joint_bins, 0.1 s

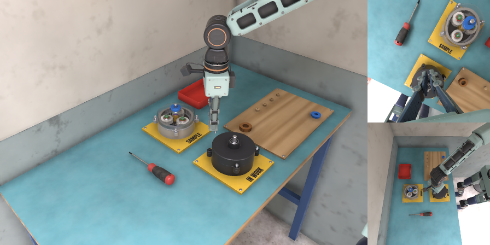R joints 15 42 41 91 -31 59 -10, 555 117 1005, 0 -1 -100, 71 -70 0, 8. Torso joints 417. Base. Camera 83 720 1583, 56 -57 -60, -72 -70 -1

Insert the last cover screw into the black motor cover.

124 131 126 129 126 124 132 0 128 128 128 128
